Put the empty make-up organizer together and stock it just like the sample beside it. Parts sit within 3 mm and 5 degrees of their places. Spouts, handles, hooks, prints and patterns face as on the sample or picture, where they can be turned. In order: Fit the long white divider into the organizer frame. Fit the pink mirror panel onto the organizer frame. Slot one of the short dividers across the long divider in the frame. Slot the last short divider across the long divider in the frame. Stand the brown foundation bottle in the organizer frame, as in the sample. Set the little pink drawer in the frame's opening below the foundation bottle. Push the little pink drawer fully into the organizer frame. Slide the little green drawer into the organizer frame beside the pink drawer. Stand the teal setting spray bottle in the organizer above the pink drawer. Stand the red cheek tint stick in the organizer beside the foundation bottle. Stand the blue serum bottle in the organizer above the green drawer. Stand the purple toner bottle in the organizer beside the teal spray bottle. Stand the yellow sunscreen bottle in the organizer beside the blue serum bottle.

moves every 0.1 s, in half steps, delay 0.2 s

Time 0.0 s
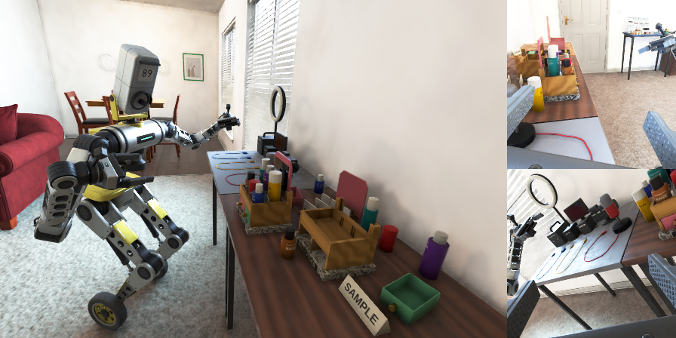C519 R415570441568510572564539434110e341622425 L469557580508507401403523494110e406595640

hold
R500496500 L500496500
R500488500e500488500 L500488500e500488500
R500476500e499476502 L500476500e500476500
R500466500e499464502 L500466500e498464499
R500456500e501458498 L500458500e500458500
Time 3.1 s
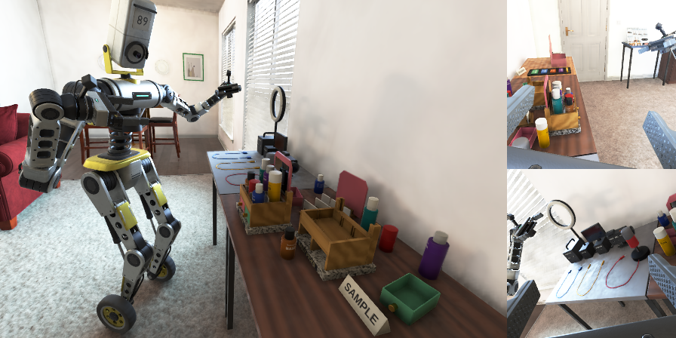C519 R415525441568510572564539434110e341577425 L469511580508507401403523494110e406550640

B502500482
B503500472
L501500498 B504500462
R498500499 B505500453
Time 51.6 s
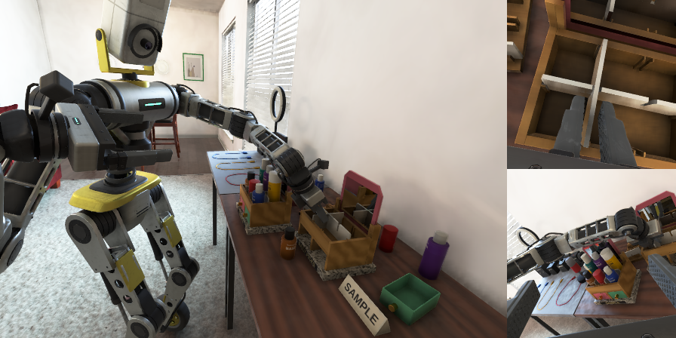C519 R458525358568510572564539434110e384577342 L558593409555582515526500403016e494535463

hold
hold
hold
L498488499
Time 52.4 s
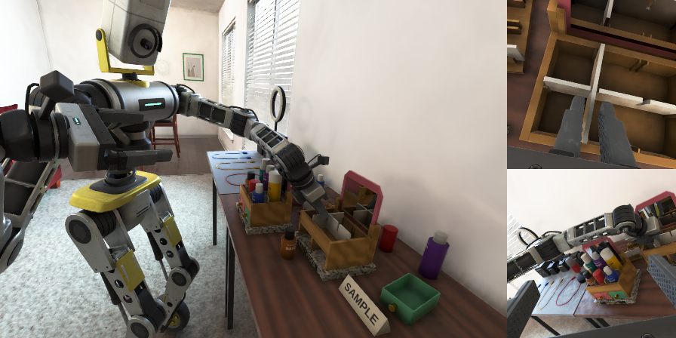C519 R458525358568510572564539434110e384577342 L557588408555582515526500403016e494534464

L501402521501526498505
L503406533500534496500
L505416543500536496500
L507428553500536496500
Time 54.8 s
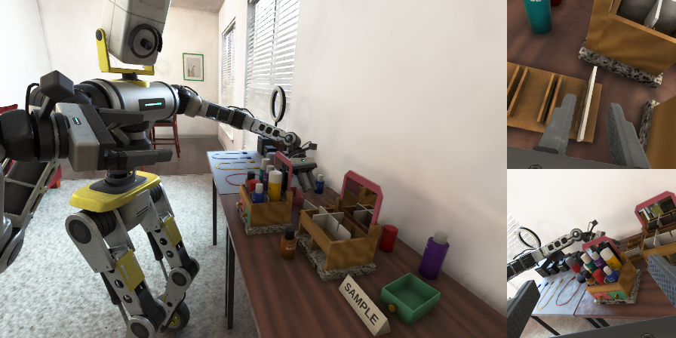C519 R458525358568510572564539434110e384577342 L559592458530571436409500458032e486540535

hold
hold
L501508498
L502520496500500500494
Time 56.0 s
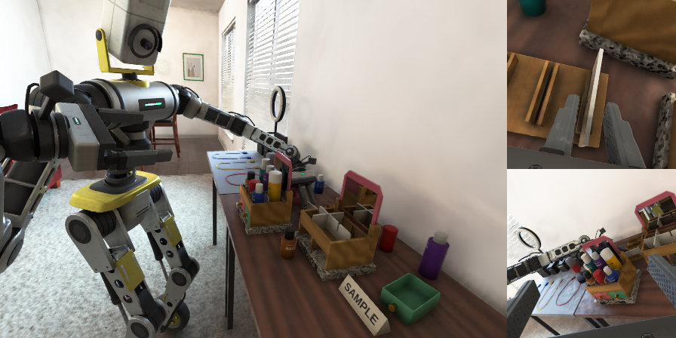C519 R458525358568510572564539434110e384577342 L560606455529571435409500459026e486547530

L500500500
L499498502500500500474
hold
L500500500
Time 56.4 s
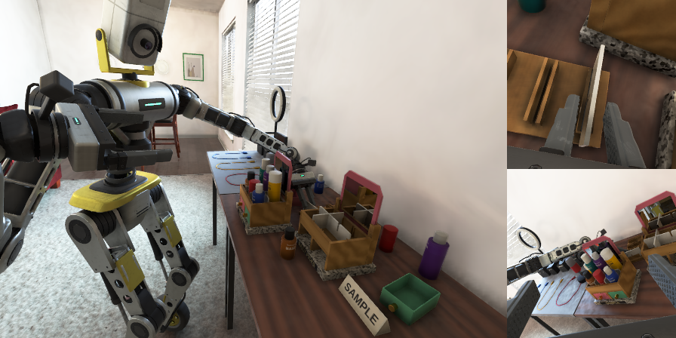C519 R458525358568510572564539434110e384577342 L560607456529571435409500459023e486548529

hold
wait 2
L500488500
L500476500
L500462500
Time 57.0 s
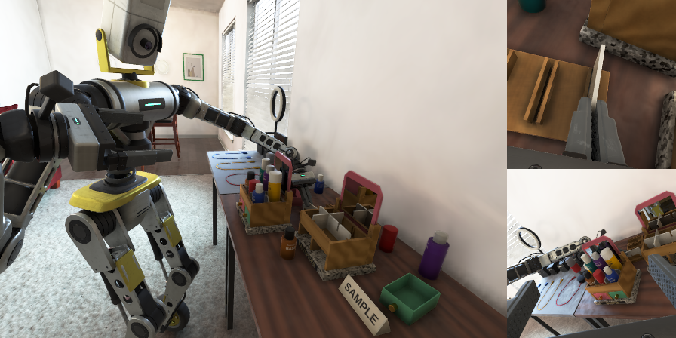C519 R458525358568510572564539434110e384577342 L560607456529571435409500459003e486548529

L500456500e504472513
L500446500
L500438500
L500422500500498500500
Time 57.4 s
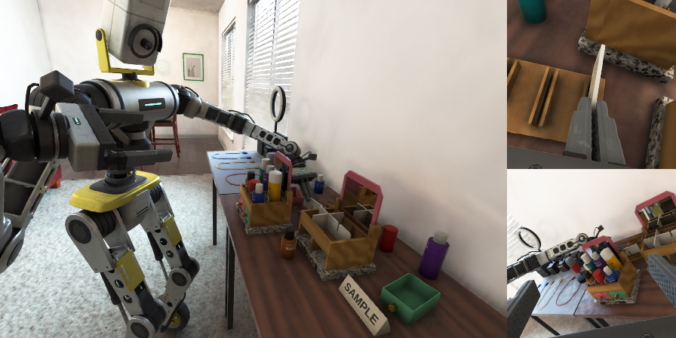C519 R458525358568510572564539434110e384577342 L560600456529571436409500459003e487544532

L501408498500494500500
L503400490500486500500
L504400479499476502500
L506408471500466500500
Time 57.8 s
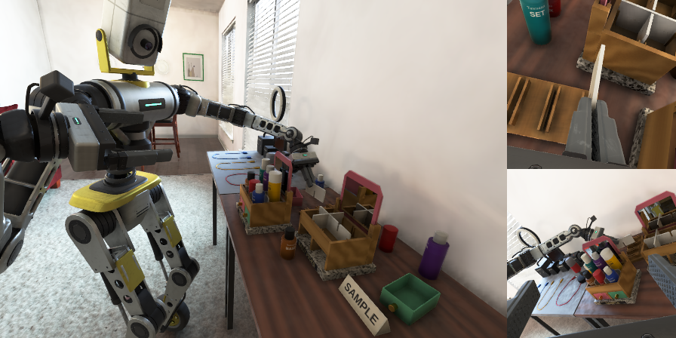C519 R458525358568510572564539434110e384577342 L560584456531571436410500457003e487536535

L504416466500462500500
L504424457500462500500
L505430451499460502500
L504438444499460502500
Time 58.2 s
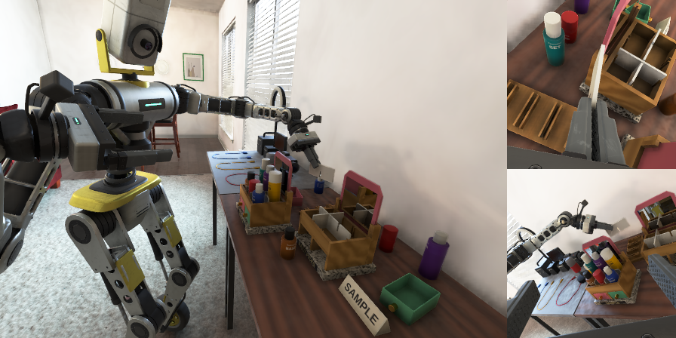C519 R458525358568510572564539434110e384577342 L560566451542571443419500441003e489527535

L502444438498460499500
L501452431498460499500
L502460427500460500500
L501470424500462500500e527470399
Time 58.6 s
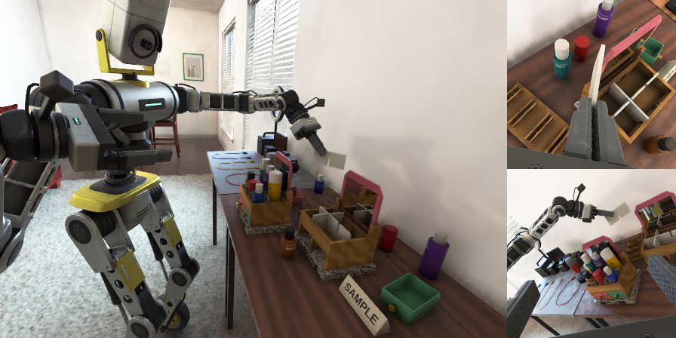C519 R458525358568510572564539434110e384577342 L561552440556571457439500421003e495521524

L500480421500462500500e519470393
L501490420500462500500
L501502420500460500500
L499516423500460500500
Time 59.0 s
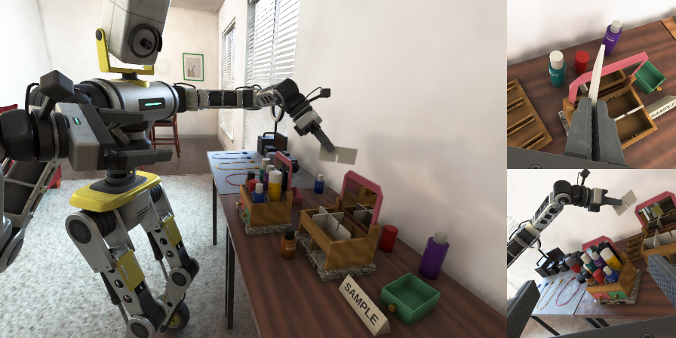C519 R458525358568510572564539434110e384577342 L562544422567571477467500405003e501515503

L497532427500462500500
L497548436498462499500
L497562445498464499500
L496576460500468500500
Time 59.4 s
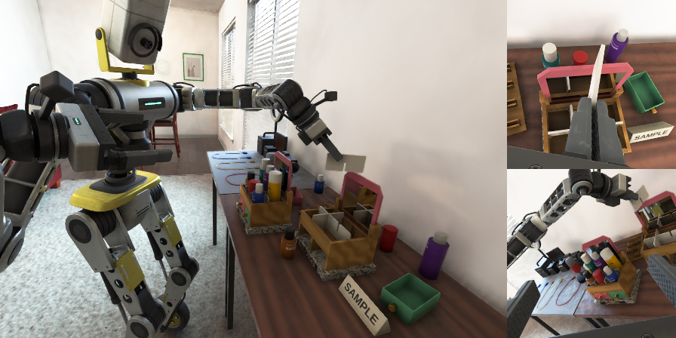C519 R458525358568510572564539434110e384577342 L562547406570571498496500400003e500514475

L498584470501472498500
L499588484501480498500
L499590493500490500500
L501574498
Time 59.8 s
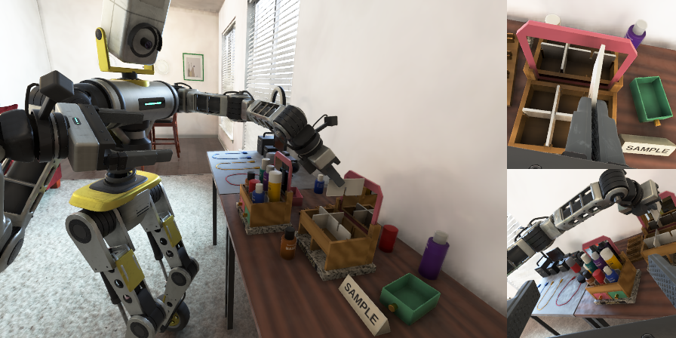C519 R458525358568510572564539434110e384577342 L561562397569571515521500402003e490521452

L500550500
L500524500
L500510500
hold
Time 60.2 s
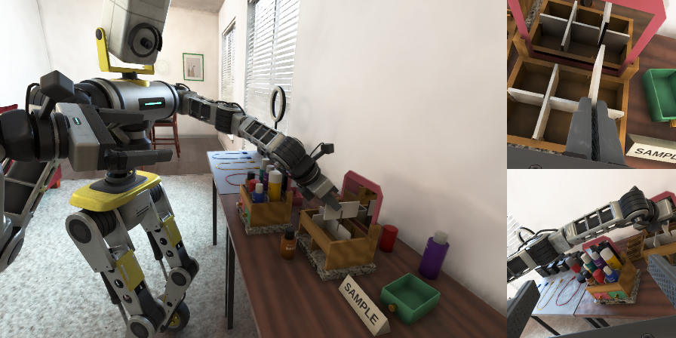C519 R458525358568510572564539434110e384577342 L561577396568571518525500403003e483529445

hold
L500500500
L500504500
L500508500500498500500
L500510500
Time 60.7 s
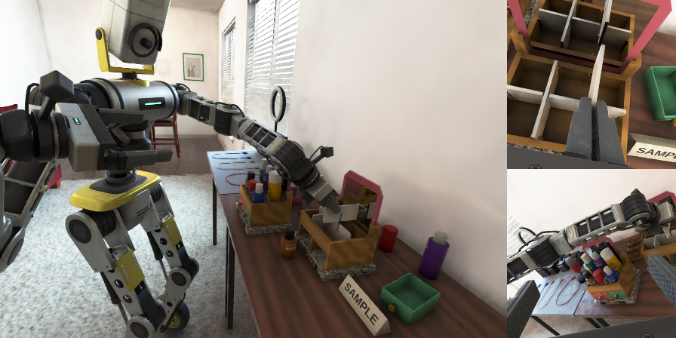C519 R458525358568510572564539434110e384577342 L561578396568571518525500403003e482529444

L498510499
L500512500
L500512500
L499512502e504512509
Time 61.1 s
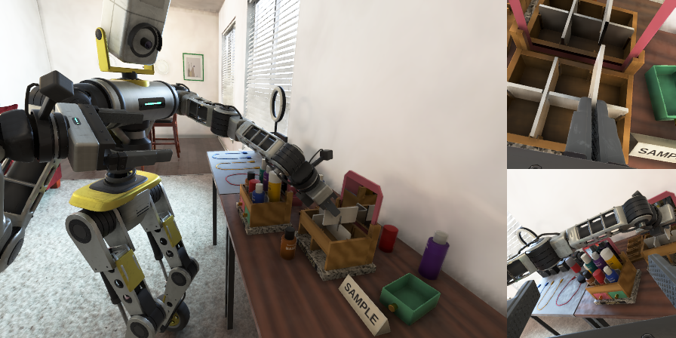C519 R458525358568510572564539434110e384577342 L561581396568571518526500403003e480530442

L499510502e504512509
L501510503e501510507
L500510500e496506503
Re498496504 L500512500e499506502
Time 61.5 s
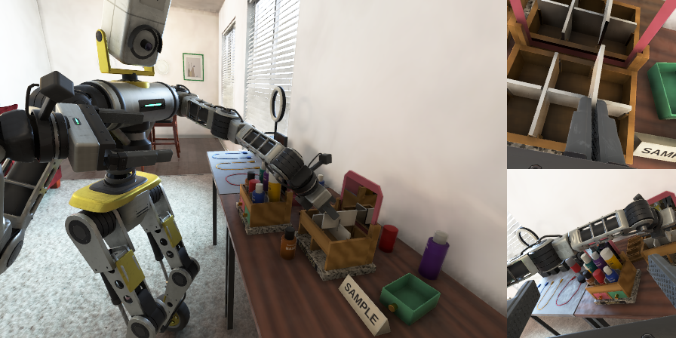C519 R458525358568510572564539434110e384577342 L561583396568571518526500403003e481532443

L500508500
L499506502500500500500
hold
L499502502
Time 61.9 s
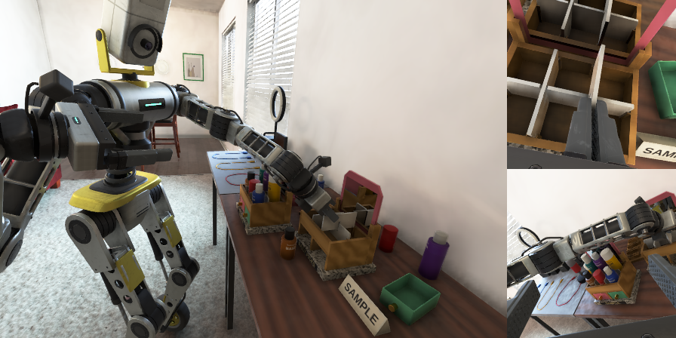C519 R458525358568510572564539434110e384577341 L561585396568571518526500403003e480533443

hold
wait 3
R500502500 L499500502
R500504500 L499502502
R500506500e502508501 L499506502e504506505
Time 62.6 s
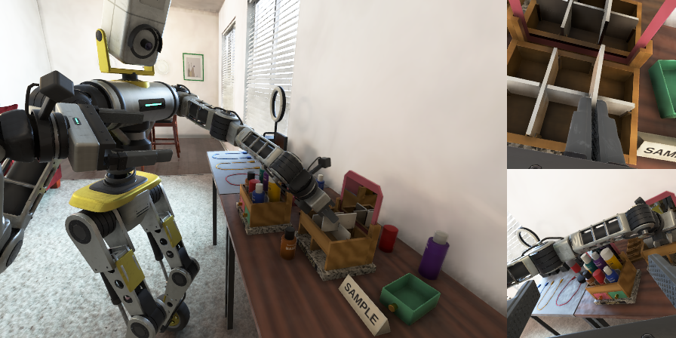C519 R458525358568510572564539434110e384577342 L561585396569571518525500403003e480534443

R500508500e503510499 L499508502e506508505
R500508500e501508498 L499508502e503510504
R499506502e500506500 L499508502e500508500
R499508502e500508500 L499510502e500510500
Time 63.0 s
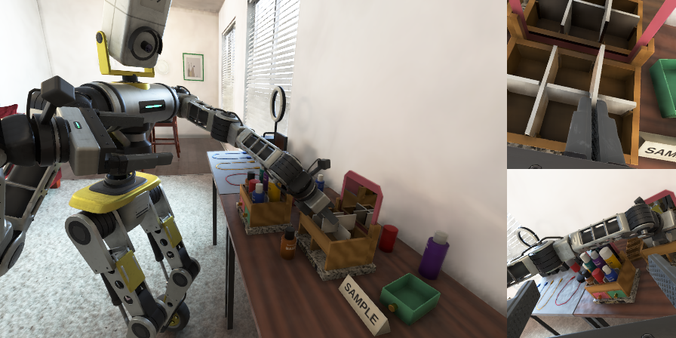C519 R458526358568510572564539434110e384578342 L561587396569571518525500403003e480535443

R500510500e500510500 L499510502e500510500
R500510500e500510500 L499510502e500510500
R500508500e500508500 L499510502e500510500
R500508500e500508500 L499510502e500510500
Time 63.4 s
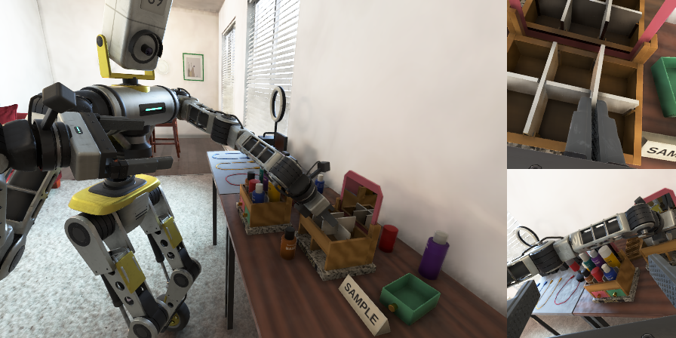C519 R458528358568510572564539434110e384580342 L561588396569570518525500403003e481537443

R500510500e500508500 L499510502e500508500
R500510500e500508500 L499510502e500508500
R500508500e500508500 L499508502e500508500
R500506500e500506500 L499508502
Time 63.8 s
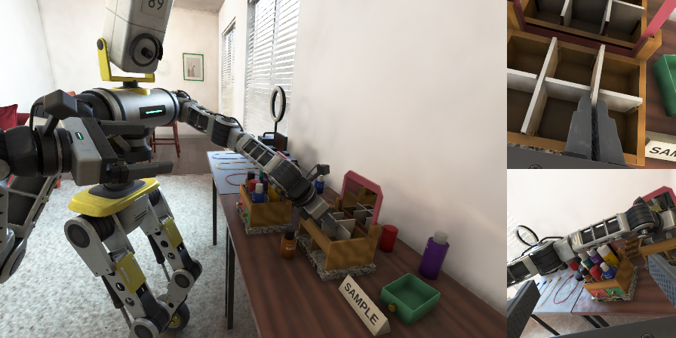C519 R458530358568510572564539434110e384582342 L561590396569570518525500403003e481539443

R500504500e502506501 L499508502
R500504500e502504501 L499506502
L499504502
R499502502
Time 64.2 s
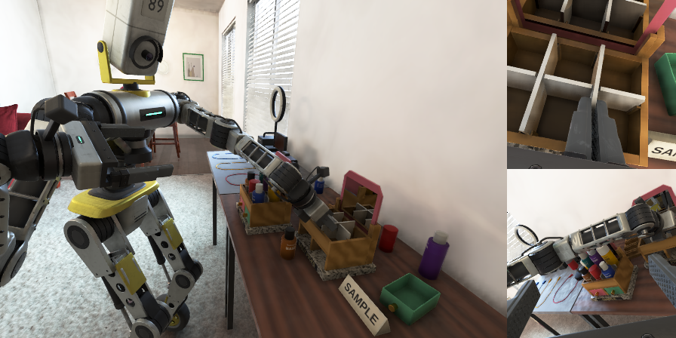C519 R458531358568510572564539434110e384583342 L561592396569570518525500403003e480540443

hold
hold
L499502502500500500513
hold
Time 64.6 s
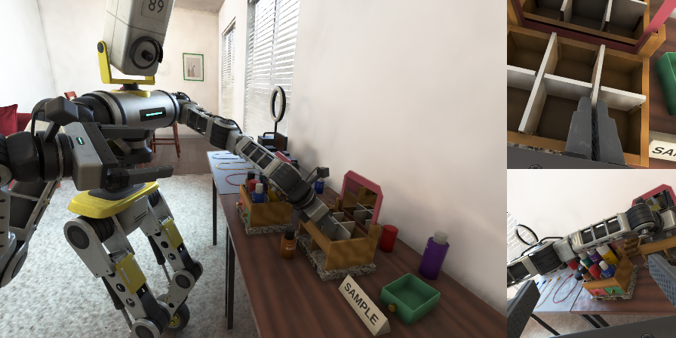C519 R458532358568510572564539434110e384584342 L561592396569570518525500403003e480540442

hold
hold
hold
hold
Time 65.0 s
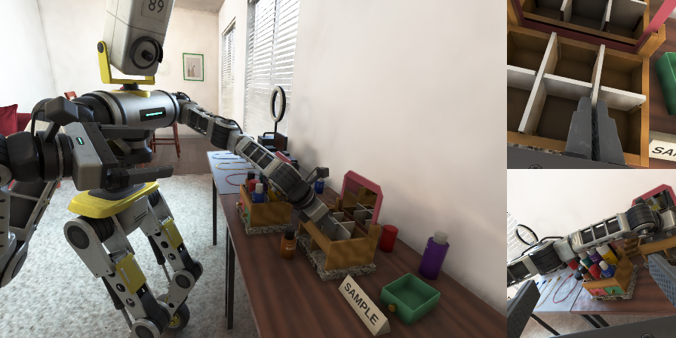C519 R458532358568510572564539434110e384584342 L561592396569570518525500403003e480540443

hold
hold
hold
L498488499
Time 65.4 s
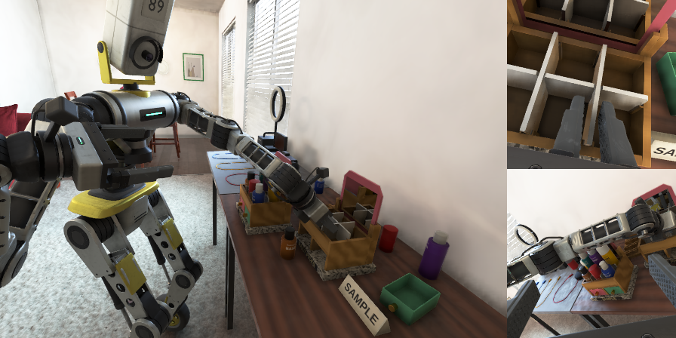C519 R458532358568510572564539434110e384584342 L561592396569571518525500403016e480541443

L494476499
L487460500499502502500
L476452499498504504524e543470549
L456468502497510510500
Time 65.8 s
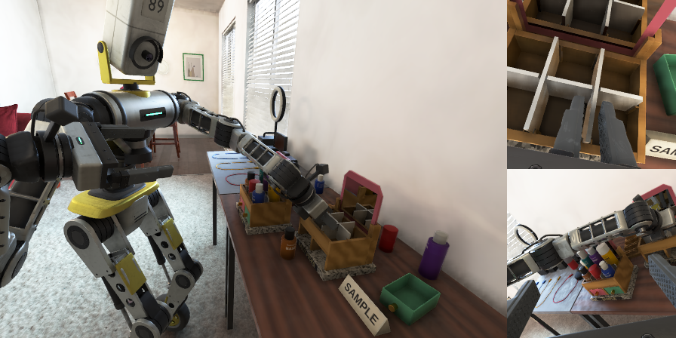C519 R458532358568510572564539434110e384584342 L560589396569571518525500403016e483540446

L436496508498518517514
L429514511497522519500
L434520511498520517500
L447518507499516515500
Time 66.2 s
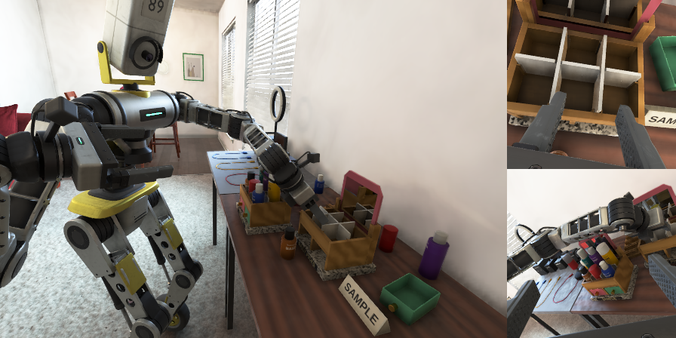C519 R458532358568510572564539434110e384584342 L549584397564576510516500401051e492536458

L465512502499510511500
L481508502499506506500
L493504501501502503500
hold
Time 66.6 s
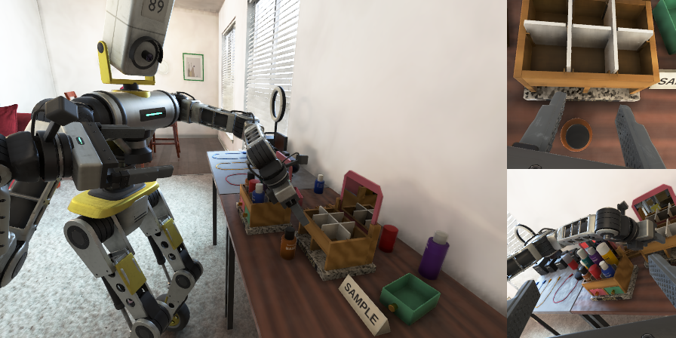C519 R458532358568510572564539434110e384584342 L539587398558582503505499400051e496537468

hold
hold
L491508500
L479516501
L463532501
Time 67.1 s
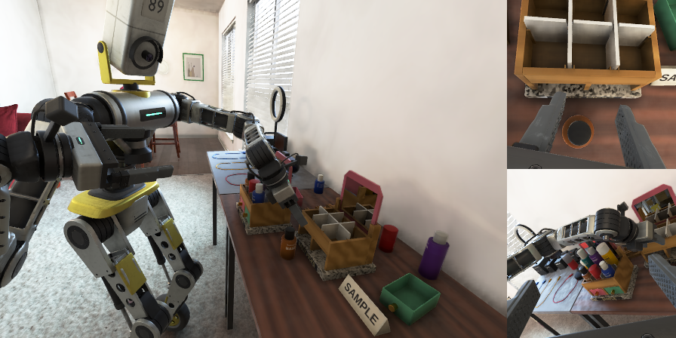C519 R458532358568510572564539434110e384584342 L539587398557582503505500400051e496537468

L458542503
L474546502
L499542502
L513534502
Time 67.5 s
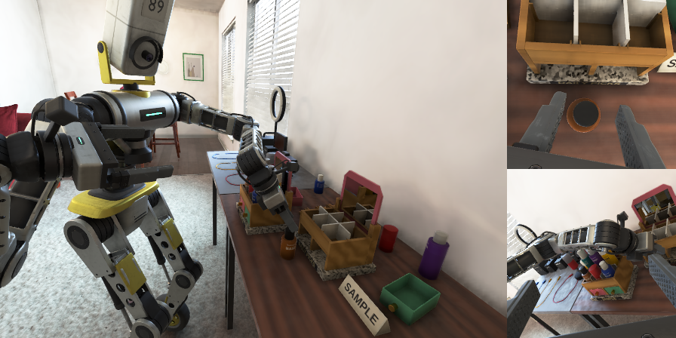C519 R458532358568510572564539434110e384584342 L532593399557582503505500400051e496541469

L514524503
L509512500
L503504499
hold
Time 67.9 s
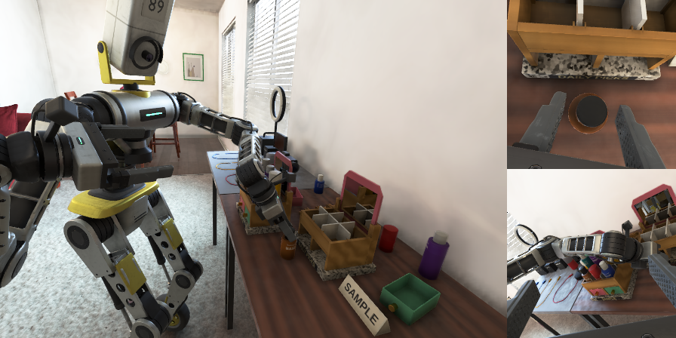C519 R458532358568510572564539434110e384584342 L533601399557582503505500400051e495544468

L500500500500500500468
hold
hold
hold
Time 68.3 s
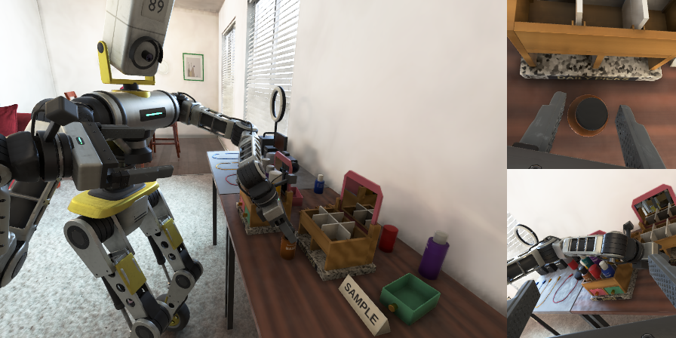C519 R458532358568510572564539434110e384584342 L534601399557582503505500400042e495545468

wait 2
L500488500
L500474500
L500450500500502500500
L500436500500506500500
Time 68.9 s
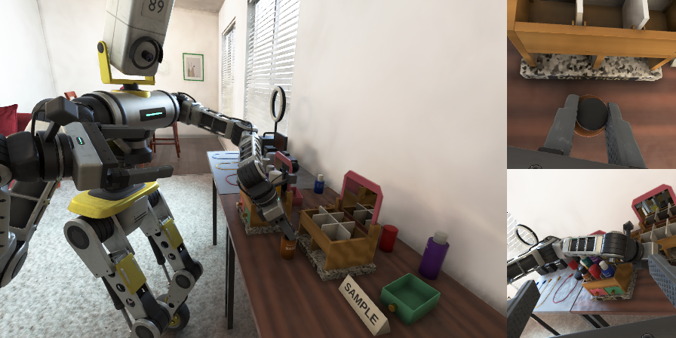C519 R458532358568510572564539434110e384584342 L534601399557582503505500400027e495544468

L503434499500518500500
L504446497500530500500
L505456498500536500500
L507462499500538500500
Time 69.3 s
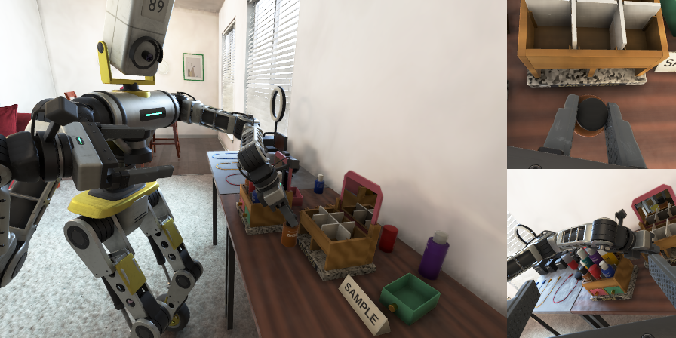C519 R458532358568510572564539434110e384584342 L534590399557582501501500400027e497539471

L506466501500538500500
L508466502500538500500
L511468505500538500500
L514470507500538500500
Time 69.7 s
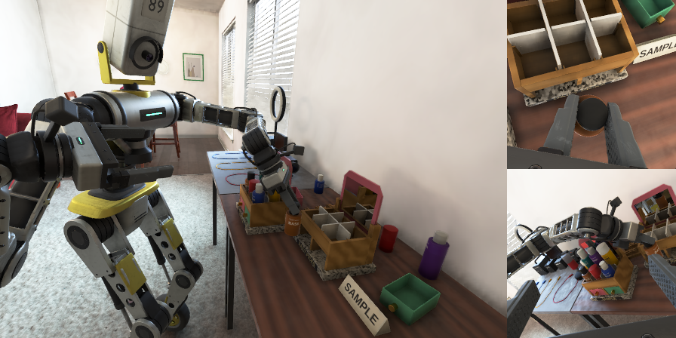C519 R458532358568510572564539434110e384584342 L535580399555582484472500404027e500534480

L515472510498538499500
L515474510498538499500
L519478512500538500500
L520480514500538500500
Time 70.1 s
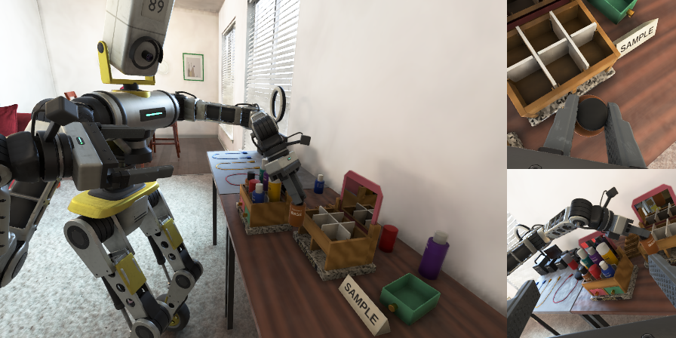C519 R458532358568510572564539434110e384584342 L538574400548582469446500416027e502531489

L521484515500538500500
L522486518500538500500
L522490518500538500500
L522492518500538500500
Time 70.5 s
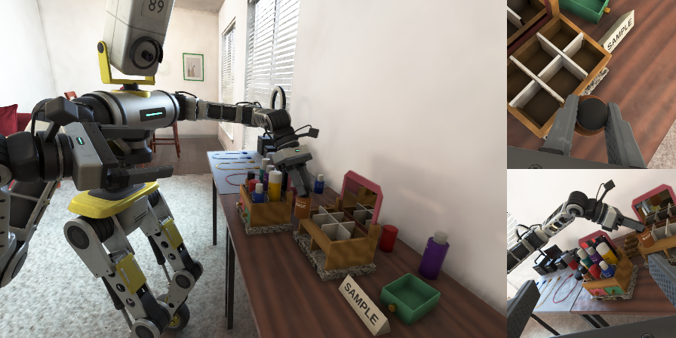C519 R458532358568510572564539434110e384584342 L542570403537582456425500434027e502531496

L522496518501538498500
L522498518501538498500
L521498520500538500500
L521498520500538500500
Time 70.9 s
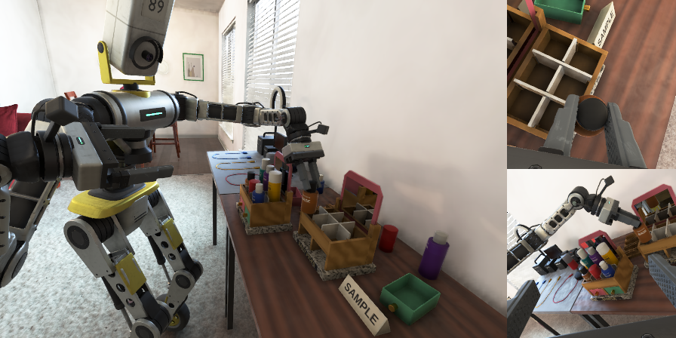C519 R458532358568510572564539434110e384584342 L547568407524582448409500458027e502531500

L520500519501536498500
L519502516501532498500
L514502512500522500500
L507502508500514500500
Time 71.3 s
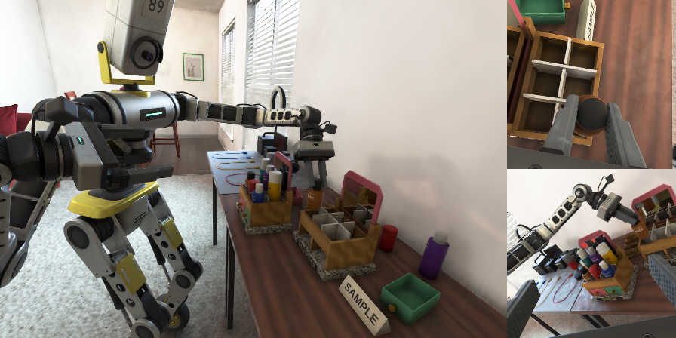C519 R458532358568510572564539434110e384584342 L551568411509582444401500484027e502533498

hold
L502498501
hold
hold
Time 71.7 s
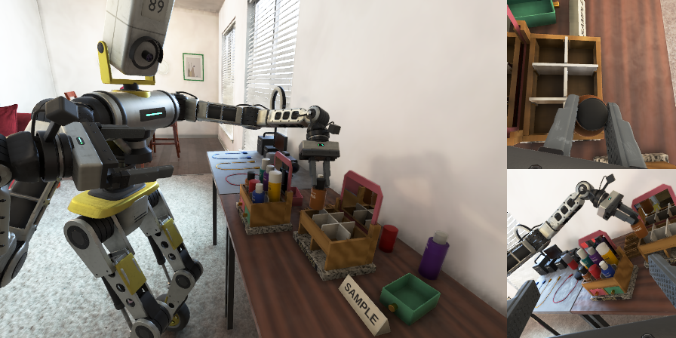C519 R458532358568510572564539434110e384584342 L553568413502582443400500495027e502533495

L500508500
L500520500500502500500
L500540500
L500550500
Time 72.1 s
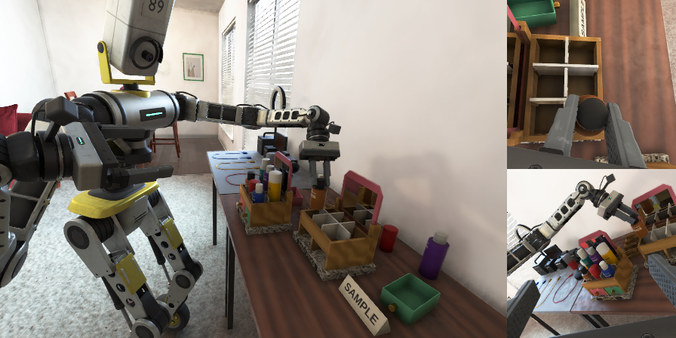C519 R458532358568510572564539434110e384584342 L553569413503582443400500495027e502533495

L500550500
L500540500
L500528500
L500518500
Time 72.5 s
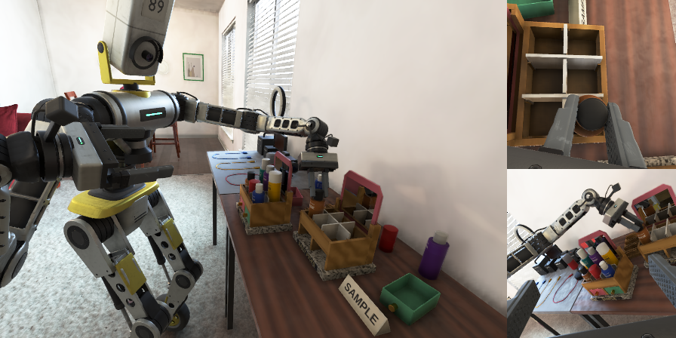C519 R458532358568510572564539434110e384584342 L554578413502582443400500496027e501538495

L500510500
hold
hold
L500500500500500500510
